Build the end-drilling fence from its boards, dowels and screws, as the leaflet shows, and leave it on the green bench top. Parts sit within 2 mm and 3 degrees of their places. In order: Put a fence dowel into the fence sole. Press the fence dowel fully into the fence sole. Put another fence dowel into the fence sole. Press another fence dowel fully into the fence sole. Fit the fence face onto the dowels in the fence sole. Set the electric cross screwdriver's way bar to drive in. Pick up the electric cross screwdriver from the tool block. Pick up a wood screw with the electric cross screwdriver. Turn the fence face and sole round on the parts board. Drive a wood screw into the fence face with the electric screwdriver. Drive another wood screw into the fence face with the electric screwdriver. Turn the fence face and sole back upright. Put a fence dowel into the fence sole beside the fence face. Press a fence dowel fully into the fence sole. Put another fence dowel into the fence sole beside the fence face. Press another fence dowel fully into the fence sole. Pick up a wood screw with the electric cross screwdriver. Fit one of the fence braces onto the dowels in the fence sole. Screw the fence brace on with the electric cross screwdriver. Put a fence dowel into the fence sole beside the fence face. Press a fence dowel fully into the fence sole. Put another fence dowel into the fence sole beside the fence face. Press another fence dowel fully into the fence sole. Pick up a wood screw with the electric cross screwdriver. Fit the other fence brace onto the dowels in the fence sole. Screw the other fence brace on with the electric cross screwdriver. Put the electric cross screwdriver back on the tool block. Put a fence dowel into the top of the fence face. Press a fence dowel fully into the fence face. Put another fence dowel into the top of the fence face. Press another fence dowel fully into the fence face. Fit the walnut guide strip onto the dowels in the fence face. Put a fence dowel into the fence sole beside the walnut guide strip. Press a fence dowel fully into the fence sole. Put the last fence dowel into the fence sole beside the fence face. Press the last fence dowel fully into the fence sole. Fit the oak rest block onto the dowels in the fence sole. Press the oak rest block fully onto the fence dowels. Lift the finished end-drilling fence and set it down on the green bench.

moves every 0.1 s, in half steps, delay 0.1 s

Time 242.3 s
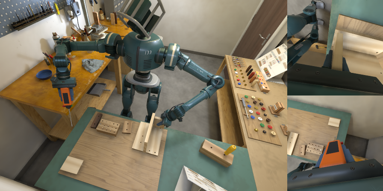C547 R399660381502589454402492481042e372628475 L538724386452587513475500403018e624648417

L500514500
L502514501
L502516501
L504510500501500496500
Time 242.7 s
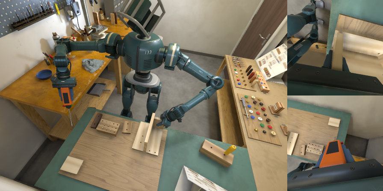C547 R399660381502589454402492481042e372628475 L538726387450586513475500403018e623649417

hold
hold
hold
L504514500
L504520500e498500495
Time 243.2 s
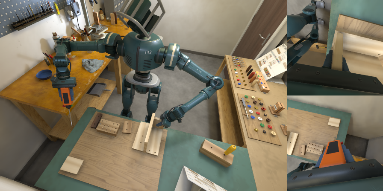C547 R399660381502589454402492481042e372628475 L538726386451586514475501403018e623649416

L506528500
L506536500
L506540500
L506540500
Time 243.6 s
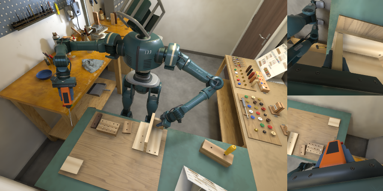C547 R399659382502589454402492481042e372628475 L538727386451586513475501403018e622649416

hold
hold
hold
L506542500
L506546500
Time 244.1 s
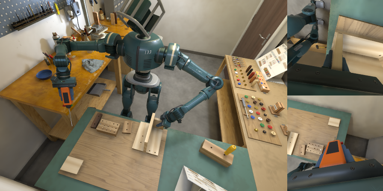C547 R399660382502589454402492481042e372628475 L538728386451586514475501403018e622649416

hold
hold
hold
hold
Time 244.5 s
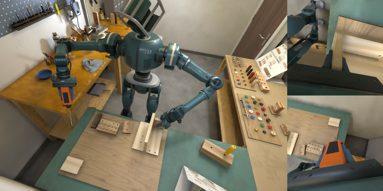C547 R399659382502588453402492481042e372628475 L538728386451586513475500403018e622649416

R519512494504492495500 L502530501
R542526497508482490500 L500518500
R570544501513468482500 L500514500
R591554509515458471500
